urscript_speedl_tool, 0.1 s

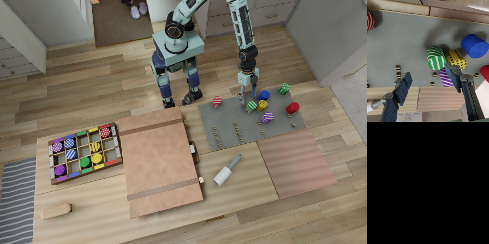R 374 980 551, 24 91 -34, 81 0 58, 78. Base. Camera 1116, -1 93 37, 100 1 0

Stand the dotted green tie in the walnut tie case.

speedl(in_tool([-0.055, 0.198, -0.025, -0.07, 0.01, -0.17]), a=5)
rq_move(112)
set_base([0.000, 0.000, 0.00])
